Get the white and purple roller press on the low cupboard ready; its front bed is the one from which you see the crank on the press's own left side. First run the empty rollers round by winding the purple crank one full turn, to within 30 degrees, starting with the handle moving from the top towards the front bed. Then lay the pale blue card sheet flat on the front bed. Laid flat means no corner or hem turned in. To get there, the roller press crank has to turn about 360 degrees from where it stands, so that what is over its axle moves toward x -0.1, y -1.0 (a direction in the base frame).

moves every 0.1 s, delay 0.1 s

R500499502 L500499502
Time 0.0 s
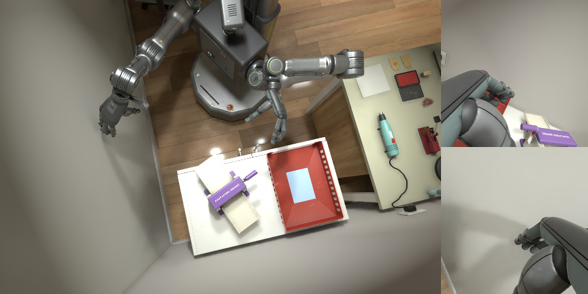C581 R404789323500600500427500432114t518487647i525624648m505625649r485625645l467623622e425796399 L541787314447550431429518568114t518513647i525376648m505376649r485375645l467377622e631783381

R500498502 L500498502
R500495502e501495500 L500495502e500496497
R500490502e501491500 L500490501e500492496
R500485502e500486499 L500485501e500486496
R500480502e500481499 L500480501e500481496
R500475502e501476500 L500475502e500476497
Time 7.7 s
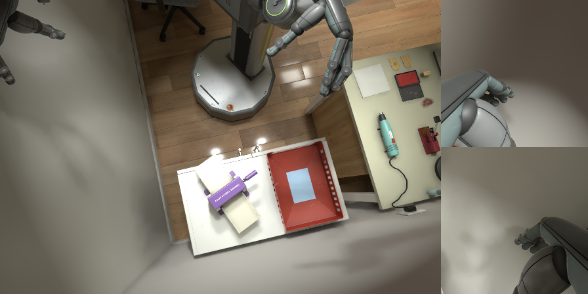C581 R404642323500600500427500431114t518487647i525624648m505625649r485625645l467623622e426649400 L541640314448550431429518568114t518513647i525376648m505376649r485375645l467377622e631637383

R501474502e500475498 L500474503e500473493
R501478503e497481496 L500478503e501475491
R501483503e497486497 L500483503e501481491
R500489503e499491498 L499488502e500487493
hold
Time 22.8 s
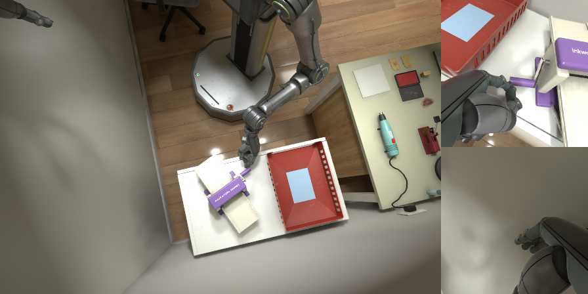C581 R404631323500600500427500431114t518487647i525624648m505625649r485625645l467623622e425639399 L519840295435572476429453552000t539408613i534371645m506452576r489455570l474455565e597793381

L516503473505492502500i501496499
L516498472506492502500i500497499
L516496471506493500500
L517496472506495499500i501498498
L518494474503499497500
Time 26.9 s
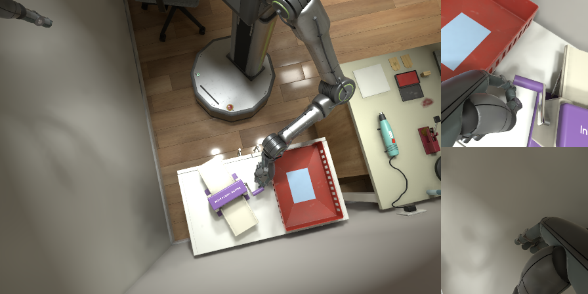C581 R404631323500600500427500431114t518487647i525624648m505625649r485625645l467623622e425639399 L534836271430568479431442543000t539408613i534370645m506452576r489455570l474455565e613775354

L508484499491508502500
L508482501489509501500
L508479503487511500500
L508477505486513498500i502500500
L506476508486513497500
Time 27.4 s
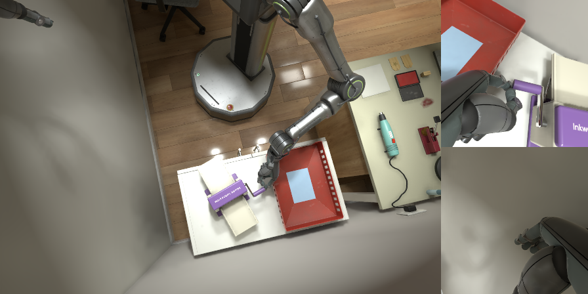C581 R404631323500600500427500431114t518487647i525624648m505625649r485625645l467623622e425639399 L537830270427564478437447557000t539408613i533369645m506452576r489455570l474455565e620770356

L504476511488513495500
L500475514490511494500
L498476516492510493500i503501500
L495477518495508493500
L493478519497506493500
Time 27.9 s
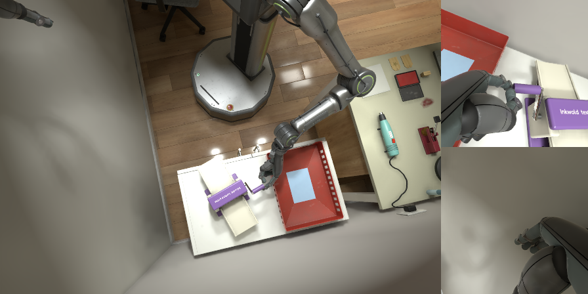C581 R404631323500600500427500431114t518487647i525624648m505625649r485625645l467623622e425639399 L538822275428567480444460573000t539408613i534368644m506452576r489455570l474455565e627764358

L491480519499504494500
L491482519500503494500
L491486517501502496500
L492489515501501497500i500503501
L495492510
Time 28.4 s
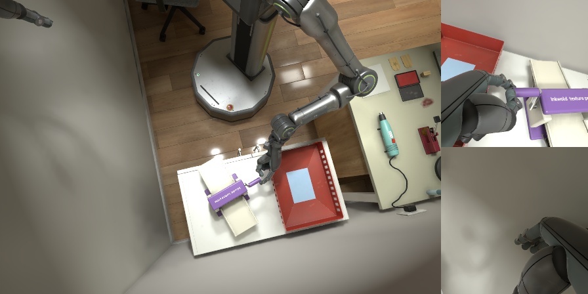C581 R404631323500600500427500431114t518487647i525624648m505625649r485625645l467623622e425639399 L535815281433572483444465576000t539408613i536368644m506452576r489455570l474455565e628763358

hold
L499497503
Li499502501
hold
Li499503501
L501498502
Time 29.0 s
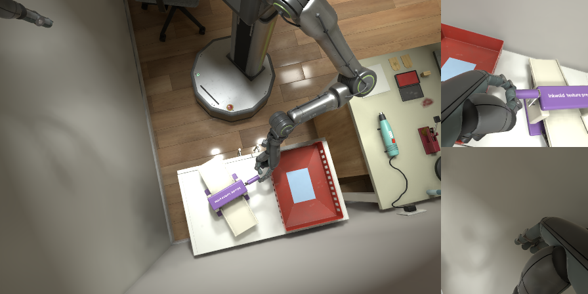C581 R404631323500600500427500431114t518487647i525624648m505625649r485625645l467623622e425639399 L534814283433573484444465575000t539408613i535369644m506452576r489455570l474455565e628764358

L507494501
L516490500500500499500i499502501
L528489497499502496500
L537492494498504491500i500499500
L541499491497507486500i500498499
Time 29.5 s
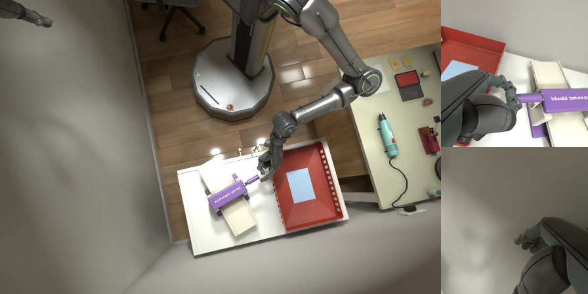C581 R404631323500600500427500431114t518487647i525624648m505625649r485625645l467623622e425639399 L538812282434573484444466576000t539408613i534372645m506452576r489455570l474455565e632758356

L541506489496509482500
L540511488495510480500
L540513488495510479500
L540513488495510479500
L541514488495510479500
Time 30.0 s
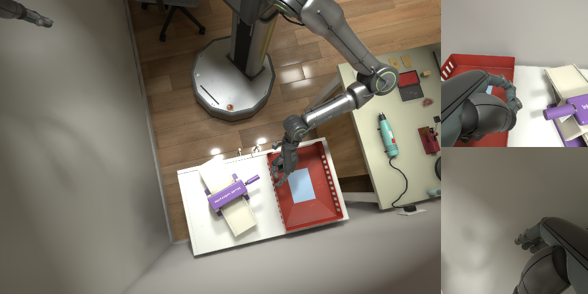C581 R404631323500600500427500431114t518487647i525624648m505625649r485625645l467623622e425639399 L555815278450586487448482583000t539408613i534370644m506452576r489455570l474455565e638747354

L541514488495510479500
L541515488495510478500
L540515488495510478500
L539515488495509478500
L539515489495509479500
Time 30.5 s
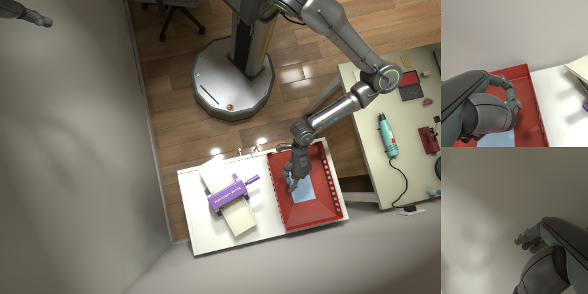C581 R404631323500600500427500431114t518487647i525624648m505625649r485625645l467623622e425639399 L572822273475596487458501591000t539408613i534370644m506452576r489455570l474455565e640745355

L539515489495510479500
L537514491495509480500
L533513492496508482500
L526510494496507486500
L520507495497505489500
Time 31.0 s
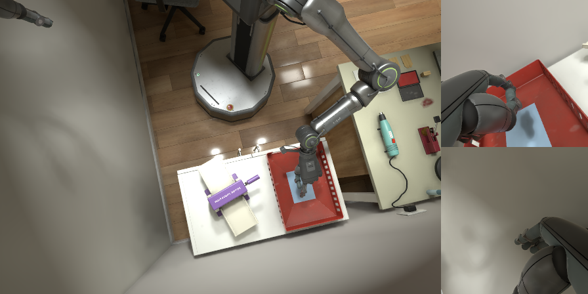C581 R404631323500600500427500431114t518487647i525624648m505625649r485625645l467623622e425639399 L588828268500598482472517595000t539408613i534370644m506452576r489455570l474455565e640748358

L513504498
hold
hold
hold
hold
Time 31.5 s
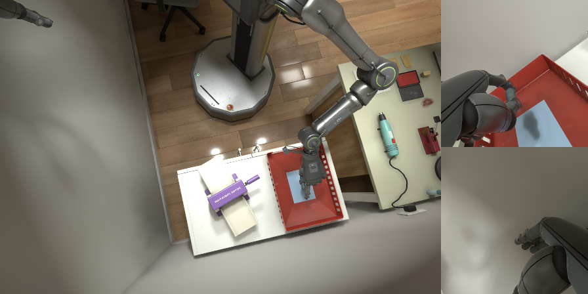C581 R404631323500600500427500431114t518487647i525624648m505625649r485625645l467623622e425639399 L593830266508598480478521595000t539408613i534370644m506452576r489455570l474455565e640749360

Lt501502503i500498499m500500501
Lt501523523i498492495m500498516r500502504l500501501
Lt495570538i495485489m499477545r498492537l501503517
Lt486613518i492485488m499433555r496453562l497481552
Lt480603493i493486488m498406533r495401547l491427553
Lt485564478i496490491m499420503r499402512l489395512
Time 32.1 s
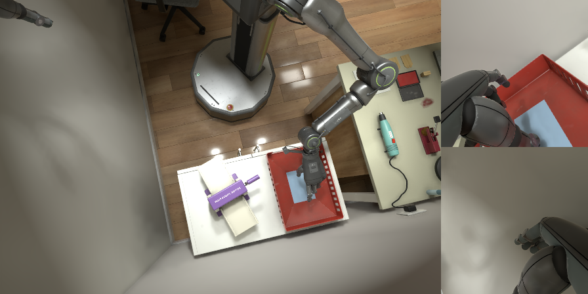C581 R404631323500600500427500431114t518487647i525624648m505625649r485625645l467623622e425639399 L593830266508598480478521595100t530499649i527354632m505408633r486429625l472450607e640750360

Lt493528483l493422482
Lt499510492m500485493l497466476
Lt501504496r500493496l499491489
Ll500496495
Lt500500497
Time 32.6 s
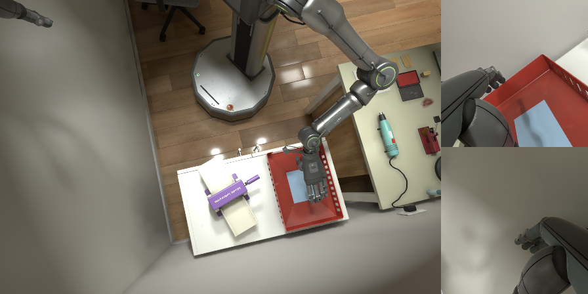C581 R404631323500600500427500431114t518487647i525624648m505625649r485625645l467623622e425639399 L593830266508598480478522595114t520544628i525346625m504346627r485346622l463352601e640749360

L500500500501500500500t498497500i500502502m500502502r500502502l501503503
L500507498503500501500t498494504i500506506m500506506r500506506l502506506
L501516494506501502500t498492508i500509508m500509508r500509508l502506506
L502528490510501503500t499490509i500510509m500510509r500510509l501504504
L502537487513501504500t500494505i500505504m500505504r500505504
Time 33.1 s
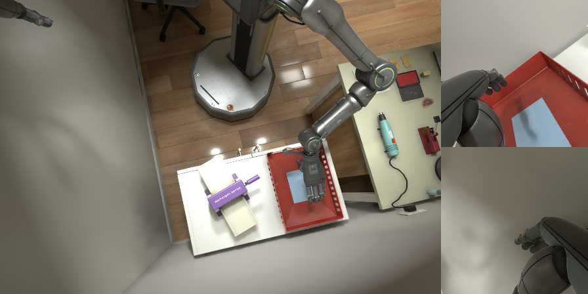C581 R404631323500600500427500431114t518487647i525624648m505625649r485625645l467623622e425639399 L593834265507598484478517596114t518537632i525353632m504353634r485353629l467362611e639750359

L502542488513500504500t500497502i500505504m500505504r500504504
L501541490511500504500t500499501
L501533494507500503500t500499501r500502502
R500499504 L501524497t500499501
L501514500t500498500
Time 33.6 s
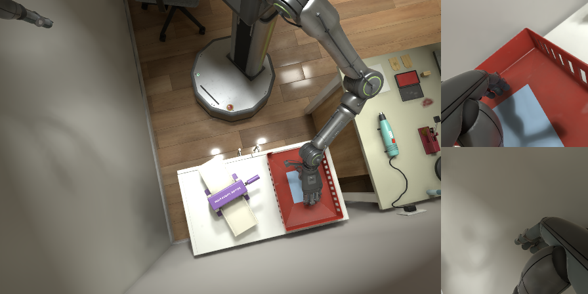C581 R404631322500600500427500431114t518487647i525624648m505625649r485625645l467623622e425639399 L594849261502600499478501598114t518531637i525360638m504360639r485358634l467363612e631758354

Lt500499500i500502501m500501500
Lt500492504i500506503m500503502
Lt500501500i501500500m500500501
Lt500501500
Lt500501499m501501500
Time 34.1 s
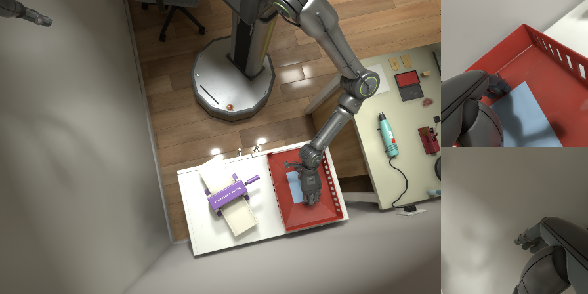C581 R404631323500600500427500432114t518487647i525624648m505625649r485625645l467623622e425639399 L594851261502600499479501598114t518529638i525362639m504359639r485358634l467363612e629760354

Lt500498501i500500501m501503502r500503502l500503503
Lt500494504i500505504m500506505r500506504l500506505
Lt500491506i500508506m500509507r500509506l500509507
L501502503501500500500t500488507i500510507m500513508r500510507l500510507
Li500511507m501516508r500511506l500510506
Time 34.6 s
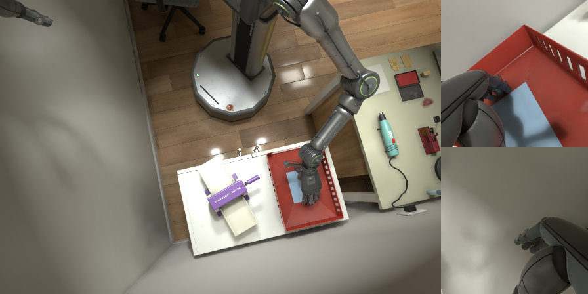C581 R404631323500600500427500431114t518487647i525624648m505625649r485625645l467623622e425639399 L594851261502600498478502598114t517528639i525366643m504360642r485366640l467371618e629760354

L501504503t500491504i500513505m501518506r500511504l500509505
Lt501489505i500515504m501519505r500511502l500508504
Lt501486506i500508503m501518503r500506500l500504503
Lt501495501i500502501m500514502r500504500
Lm500511502r500504500l500501501
